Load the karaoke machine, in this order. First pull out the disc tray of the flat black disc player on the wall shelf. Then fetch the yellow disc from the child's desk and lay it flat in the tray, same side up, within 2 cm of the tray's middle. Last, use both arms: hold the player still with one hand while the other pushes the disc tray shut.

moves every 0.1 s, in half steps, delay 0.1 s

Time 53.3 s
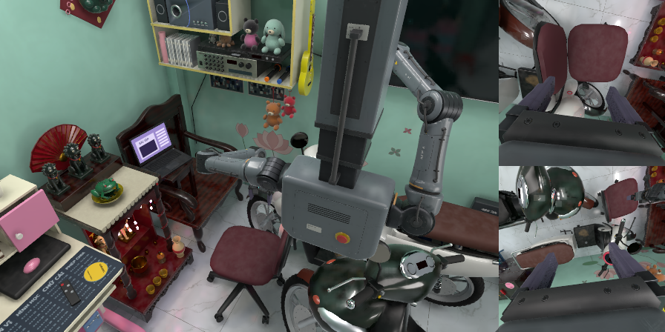C538 R606661552500600500411500545094e638626482 L505818584500600500411500545094e450721546

hold
R527496500501498508500 L499490504504508498500
R568490499500494521500 L494472510510518498496
R595490495500492530500 L492458515514524496500
R599492494501492533497 L493454517515526495500
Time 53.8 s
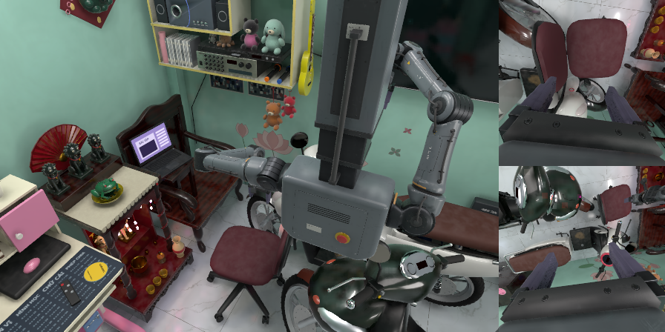C538 R618660551486599500410487542094e652628480 L505813586502600506417498555090e447714545

R599496491502492534500e605536478 L493450517515526495500
R600500489502492534496e600544474 L495444517517526496496
R598502488504494535500e598552474 L497438519515526498500
R597504487504496535500e595560474 L500436518515526498500
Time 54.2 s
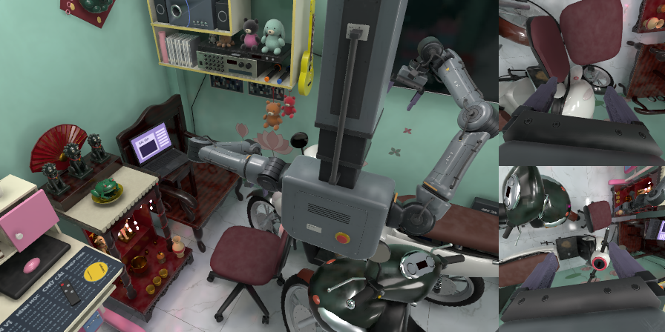C538 R640659549460592501415463536090e675638475 L503800590507598517429493570086e443698542

R593506486504496535500e588564473 L501432520515528498500
R588510485505496537500e579570474 L503428521515528498496
R583512488507498538500e569570473 L507422525517526499500
R579514489508500536496 L512420526516524500500
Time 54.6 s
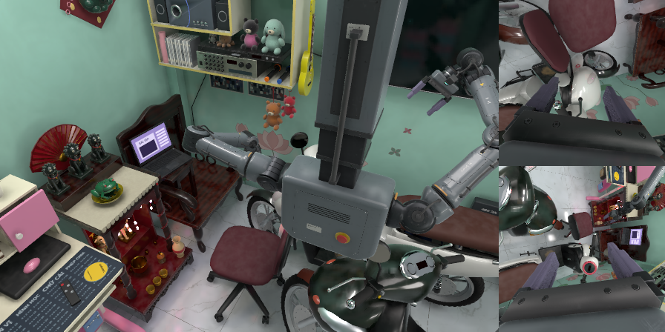C538 R660661546436577503428438532090e692653469 L504784595513595528445483582082e443683536

R572514491506502535500 L517420529516524500500
R568514493506504535500 L522420533517526502496
R561514498508506536500 L526424534519526503500
R555516504508508536500 L535430536520524502500
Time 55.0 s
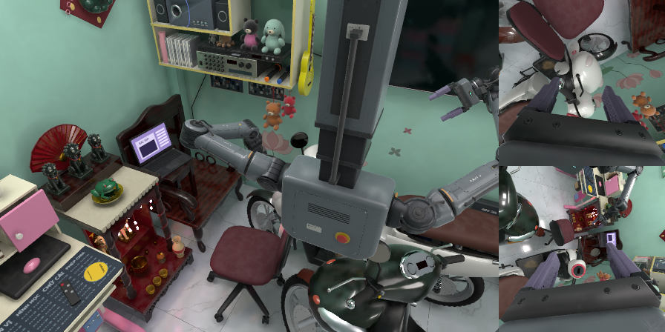C538 R675664544418556509449419530086e702669464 L509766602518591537462471588078e442676533

R549516508508508536500 L541438536518522500500
R542516513509508535497 L546444535520522499496
R535516518508512534500 L549454535521522497500
R530516524508516534496 L549464535521522497500
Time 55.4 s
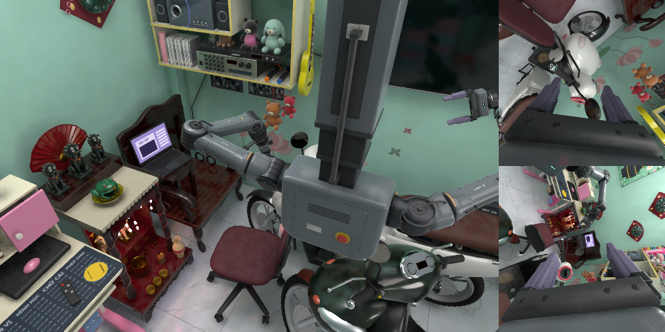C538 R685668547407531518474407527084e707682462 L519754610526585547478458588074e442679534

R525516530509516532500 L549472532522522496500
R521518534509516532500 L550476531524520494496
R517520539510520531500 L553480528524518494500
R515522543510526528500 L553482525524518494500
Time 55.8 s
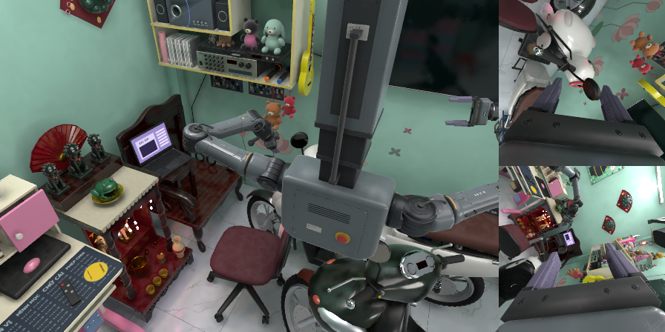C538 R690672554406506532501402521082e709691461 L530748617536575556489444582070e443686538

R513522546510528525500 L554482524527516494500
R510522549510528522497 L555480522527516494496
R508524555508530518500e503496481 L559480518527514494500
R506524556507534514496 L562476515528512493500
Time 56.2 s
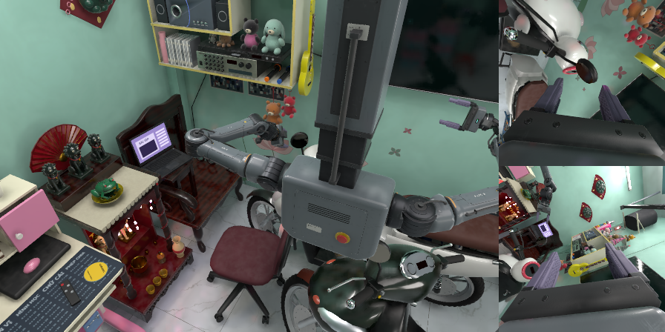C538 R692677566415488552521403512082e710692457 L542744622546561564496429570066e444695542

R505526555505536510500 L566474507528512493500
R503524554502536507496 L567472506529510494496
R499522552502538504500 L571468504531508495500
R496522550500538500500 L574466501530506497500
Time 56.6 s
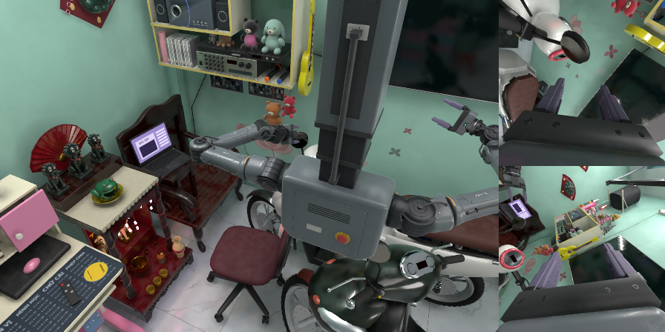C538 R693682578434481572529404502077e710688453 L557738623554543572498415553062e447710547

R494520546498538496500 L576464498530502497500
R494516540497538495497 L578464497531498495496
R491514535495538493500 L582466495530496497500
R489514530494538492500 L583466493530494500500
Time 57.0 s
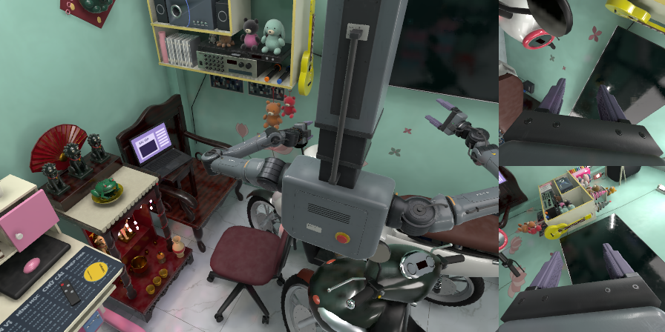C538 R692686587456484589525403495074e709684450 L575730622555525580496406532058e460731553

R489510525494536489500 L582462495528494498500
R489508522492536488500 L579462498524492500496
R488508519492536488500 L577460501521492503500
R490506515494536489497 L577458504520492502500
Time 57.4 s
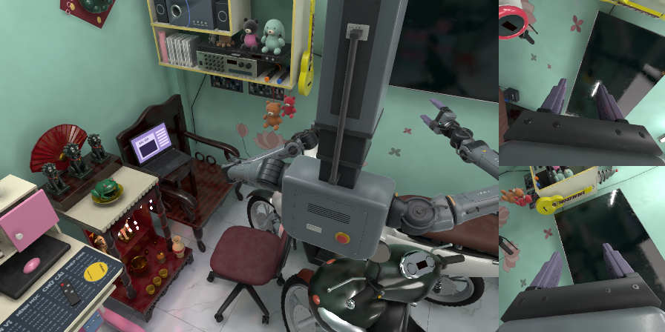C538 R689688592482492598515401494074e709679450 L593721622550510586495401514054e481746561

R489506509492534488500 L574454509519494503500
R489506504492534488496 L572450515514494505496
R491506498492534488500 L567446521512494505500
R494510495491534486500 L564444524510496506500e579466535
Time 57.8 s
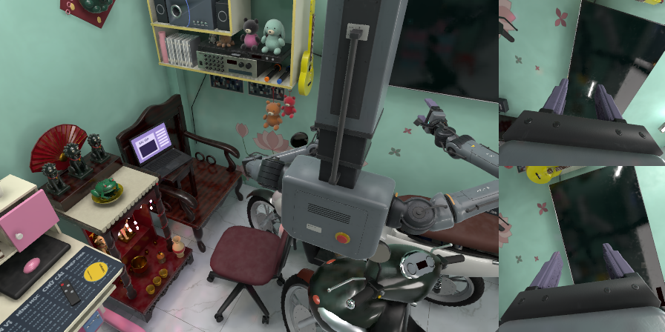C538 R687690593507498600505400497070e707675452 L609711625546502589498400503050e504744570

R495508493494526489500 L545458518506498505500
R497502497498512496500 L519480509
L503498500
hold
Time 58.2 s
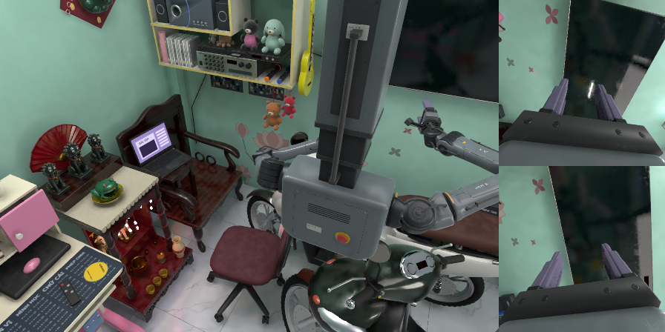C538 R686691592519500598500400500070e706672454 L615705627545500589500400500050e511741573

hold
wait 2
B500501500
B501505500
B503510500
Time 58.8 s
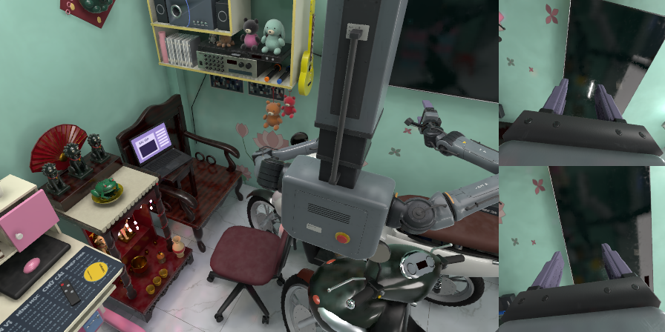C538 R686691592519500598500400500070e705672455 L615705627546500589500400500050e510741573

B505515500
B506520500
B507525500
B509529500
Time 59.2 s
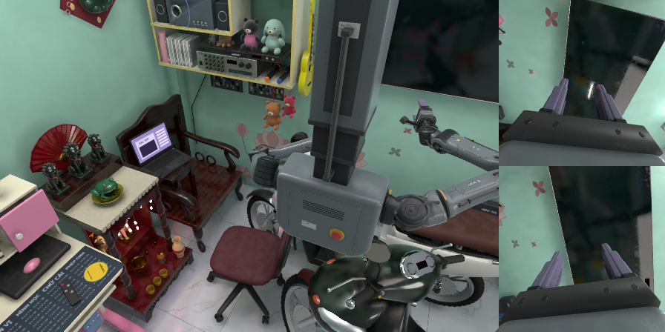C538 R681691598519500598500400500070e699672461 L609705632546500589500400500050e503741580

B510533500
B511538500
B512542500
B513545500
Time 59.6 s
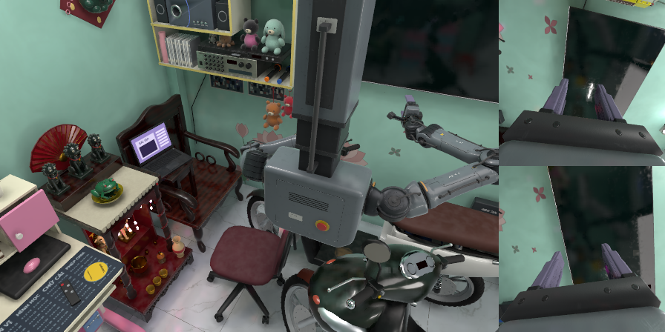C538 R669691609519500598500400500070e686672473 L597705644546500589500400500050e491741591

B514549500
B516553500
B517556500
B517558500
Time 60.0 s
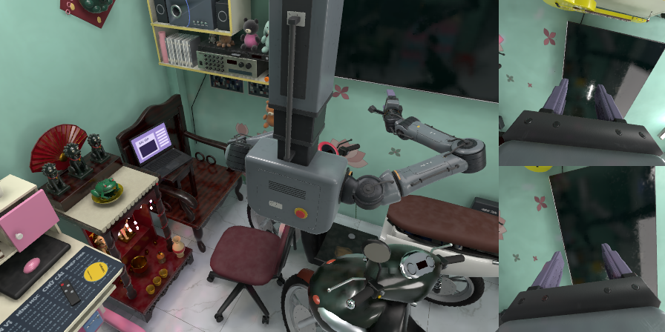C538 R652691625519500598500400500070e669672489 L580705660546500589500400500050e473741608

B518561500
B519564500
B519565500
B520567500
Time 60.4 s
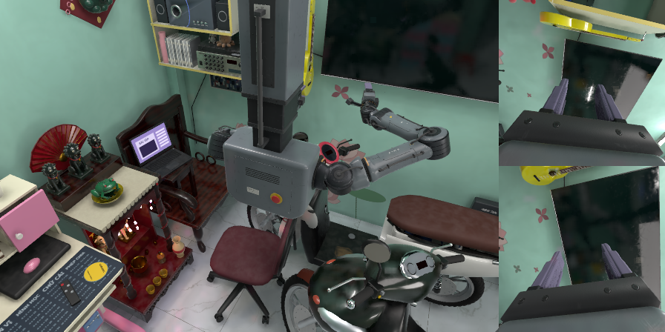C538 R631691645519500598500400500070e647672509 L559705680546500589500400500050e452741628

B520568500
B520569500
B520570500
B521570500
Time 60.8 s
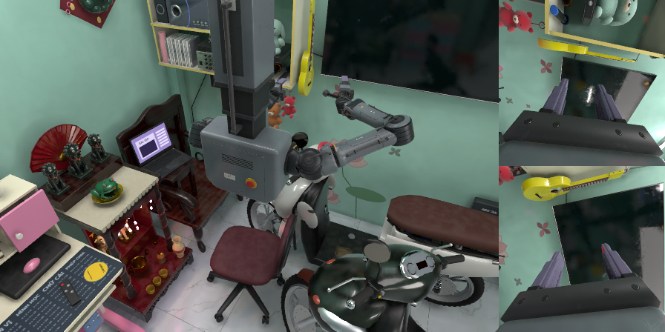C538 R607691666519500598500400500070e624672531 L536705701546500589500400500050e428741650

B521570500
B520569500
B520568500
B520567500
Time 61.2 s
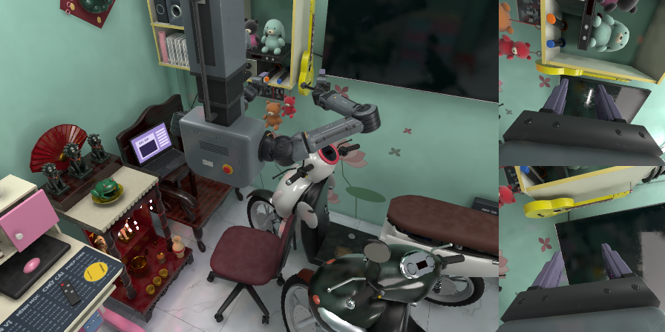C538 R584691689519500598500400500070e600672554 L512705724546500589500400500050e405741672

B520566500
B519565500
B518563500
B517560500
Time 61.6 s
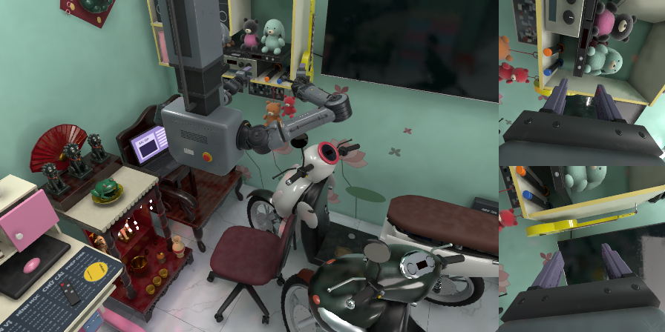C538 R562691710519500598500400500070e578672574 L490705745546500589500400500050e383741693

B517556500
B516554499
B515551500
B514547500
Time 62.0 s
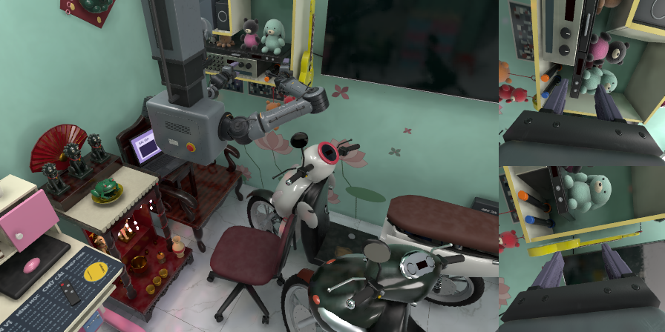C538 R543691727519500598500400500070e560672592 L471705762546500589500400500050e364741710

B513543500
B512539500
B510535500
L500500500 B509531500
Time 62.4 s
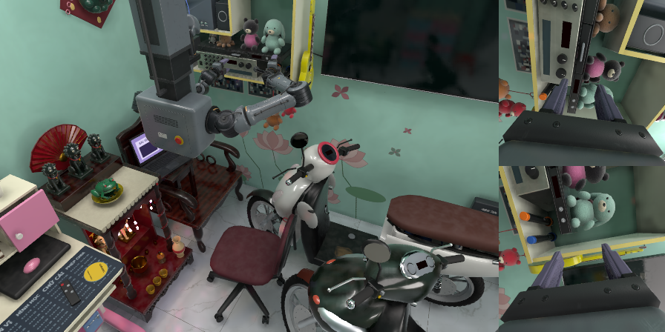C538 R528691741519500598500400500070e546672604 L457705776546500589500400500050e351741723

B508527500
B506522500
B505517500
B504512500
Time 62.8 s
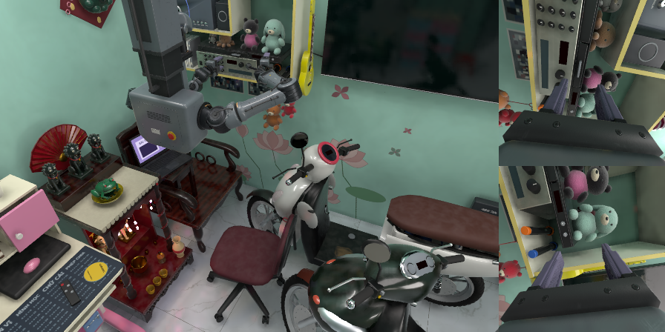C538 R520691749519500598500400500070e539672612 L448705784546500589500400500050e343741730

B502507500
hold
hold
hold
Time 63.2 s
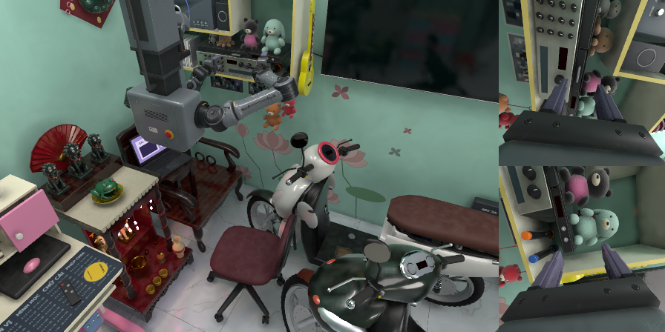C538 R518691751519500598500400500070e537672613 L446705786546500589500400500050e342741731

hold
hold
L526502528500500500493
L552504556
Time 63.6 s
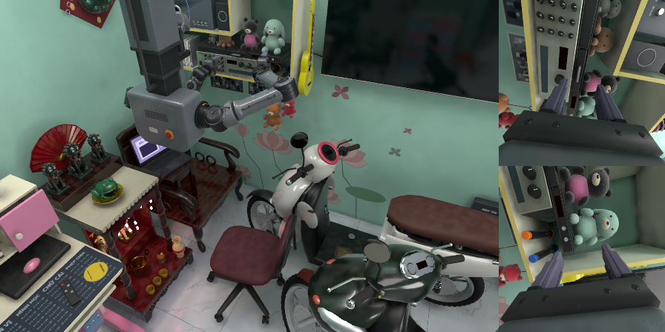C538 R518691750519500598500400500070e537672613 L447705786546500589500400500050e344741731

L562504566
L561506564500498500500
L559506563500498500493
L556504560
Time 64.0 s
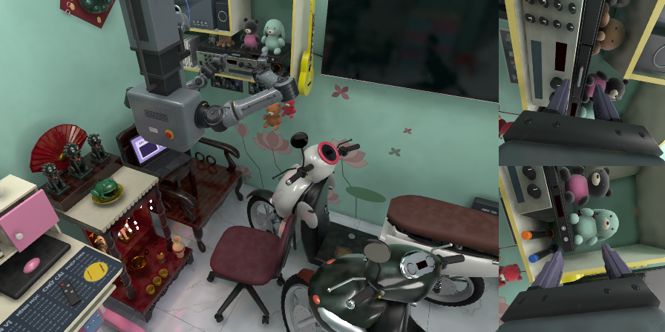C538 R518691751519500598500400500070e537672613 L461706801544501590500400500037e358740731

L544502552500500500493
L531502546
L524500542500502500497
L519500536
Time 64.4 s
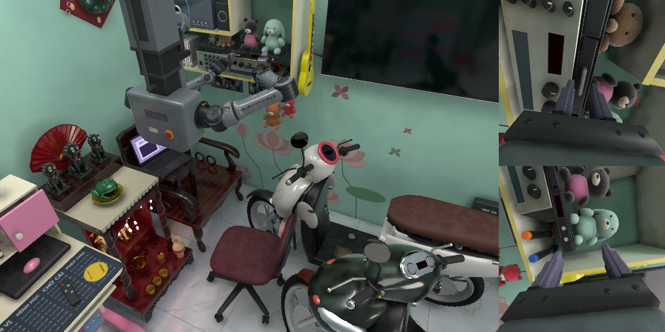C538 R518691751519500598500400500070e537672613 L469707812544501590500400501026e368736731

L511498523501500498500
L506500511
hold
hold
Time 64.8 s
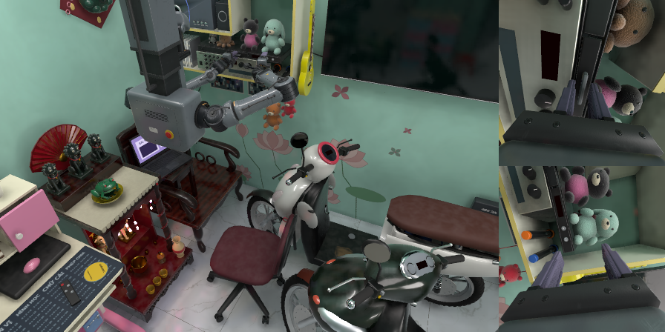C538 R518691751519500598500400500070e537672613 L472707817545500589500400500026e370735731

L499500502500500500493
hold
L500500500
hold
L500500500500500500493
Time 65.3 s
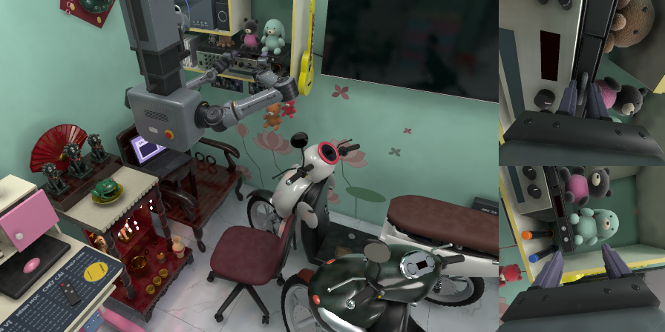C538 R518691751519500598500400500070e537672613 L472707817545500589500400500019e370735731

hold
L500500500500500500496
hold
L500502500500500500497
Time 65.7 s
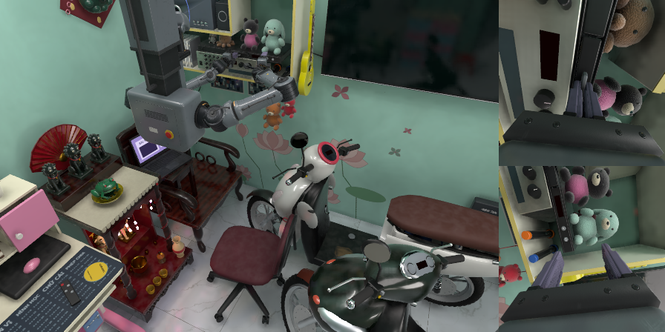C538 R518691751519500598500400500070e537672613 L472707817545500589500400500008e370735731

hold
hold
hold
L495502490
L489502479
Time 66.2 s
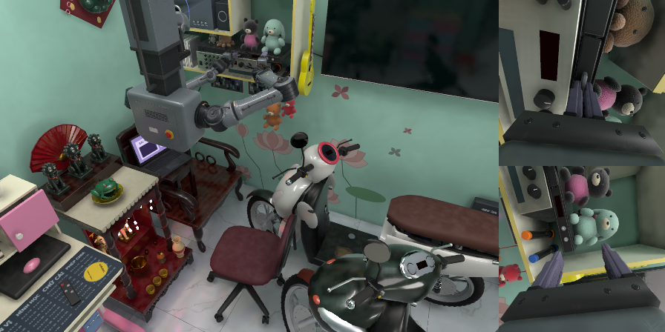C538 R518691751519500598500400500070e537672613 L472707816545500589500400500007e370735731

L481502462
L473502446
L471502439
L469502438500500500500
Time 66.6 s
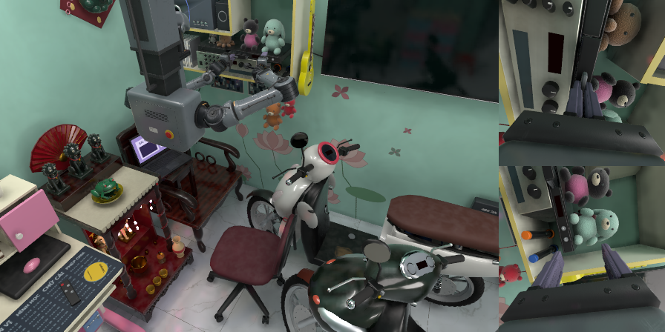C538 R518691751519500598500400500070e537672613 L466707805545500590500400500007e362739731

L469502438
L469502438
L471502439
L471502442
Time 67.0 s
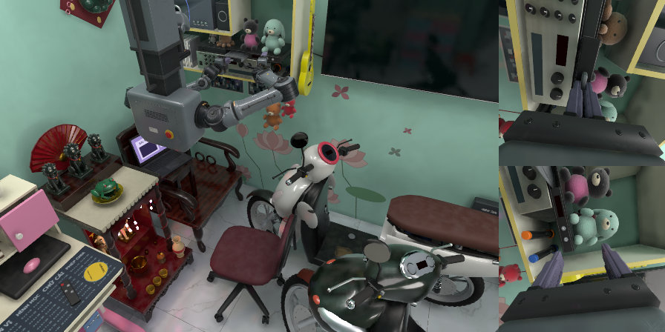C538 R518691751519500598500400500070e537672613 L459707792544500590500400500007e355740732

L479502457
L487502472
L493502486
L498502493499502502519
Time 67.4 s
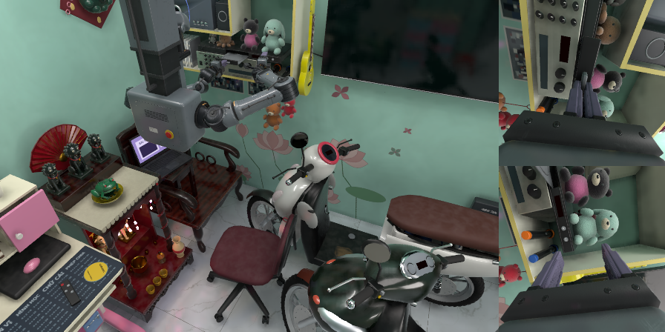C538 R518691751519500598500400500070e537672613 L456707785544500590500400500007e352739733

L500502497
L500502497500500500500
hold
hold
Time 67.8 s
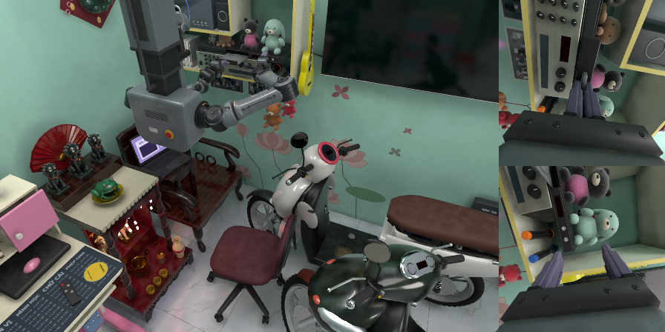C538 R518691751519500598500400500070e537672613 L456707785544500590500400500007e352739733

hold
hold
hold
hold
hold
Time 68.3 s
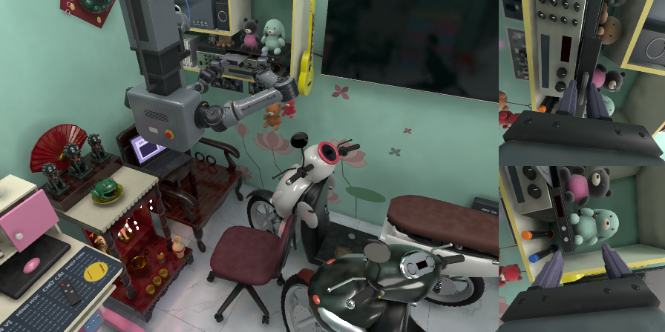C538 R518691750519500598500400500070e537672613 L456707784544500590500400500026e352739733

L498496496
L482496466
L469498441
L477502456
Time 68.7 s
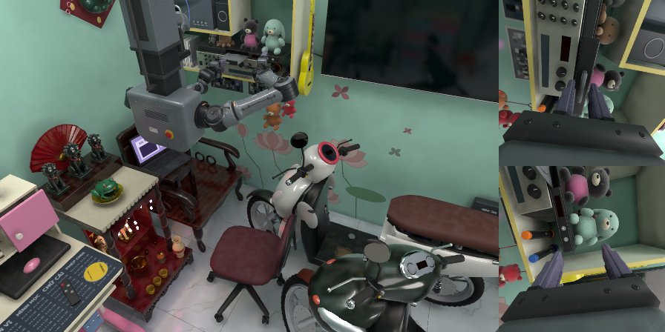C538 R518691751519500598500400500070e537672613 L453706779544500590500400500026e350735734

L493502486
hold
L500500500500500500500
hold
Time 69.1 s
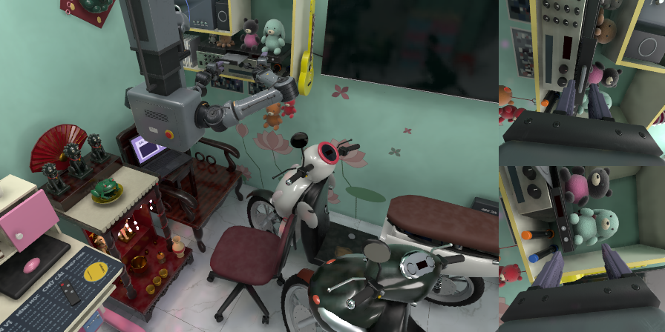C538 R518691751519500598500400500070e537672613 L451707776544500590500400500026e350734735

hold
B498499503
B495498509
B492498515
